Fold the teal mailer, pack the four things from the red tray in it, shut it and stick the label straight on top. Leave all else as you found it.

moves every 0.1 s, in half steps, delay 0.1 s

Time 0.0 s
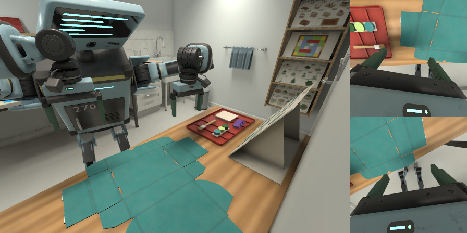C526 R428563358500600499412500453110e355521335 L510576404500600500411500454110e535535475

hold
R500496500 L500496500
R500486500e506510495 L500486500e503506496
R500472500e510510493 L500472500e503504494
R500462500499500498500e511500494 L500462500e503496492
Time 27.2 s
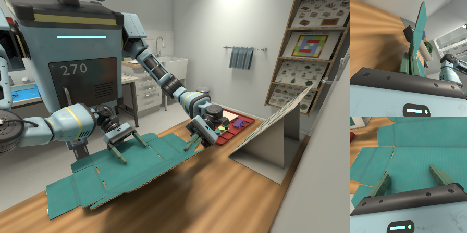C526 R460611380569558457448499415105e384559339 L505585358440516422432439540003e495567463

L461474547459536472500
L461478547457534473500e502502512
L461484547457534473500
L461490547457536473500
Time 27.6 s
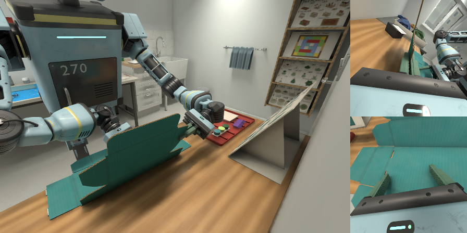C526 R460611380569558457448499415105e384559339 L497579368425508435435473571003e495568466

L460498545460536471500
L459502546461538468500
L459510546465538466500
L458516544468538465500
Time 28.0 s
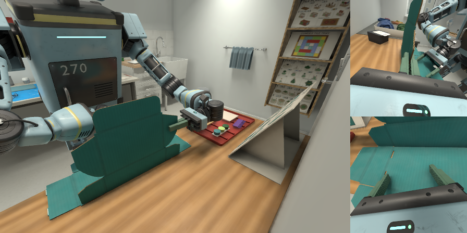C526 R460611380569558457448499415105e384559339 L489577378412509454455512588003e495568466

L459522543470534464500
L460528541473528465500
L466530535477520469500
L474530527482512473500e501508533
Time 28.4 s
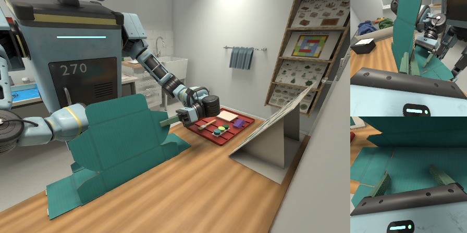C526 R460611380569558457448499415105e384559339 L481580387408525470482541589003e494569471

L477530521484510477500
L482528518486508478500
L488522508493504486500
hold
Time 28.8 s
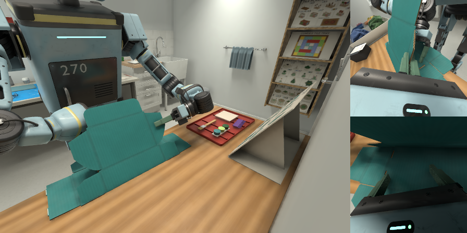C526 R460611380569558457448499415105e384559339 L476584393411536472496555583003e494570477

L500510496
hold
L503506492505498502490
R496520497 L518492477518490518500
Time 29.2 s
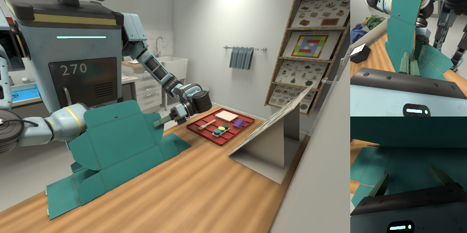C526 R460611380569558457448499415105e384559339 L476585393411536472497556583003e494570478

L533478460532480535500
L543474448537476542500
L546480445539474541500
L547486442543472539500
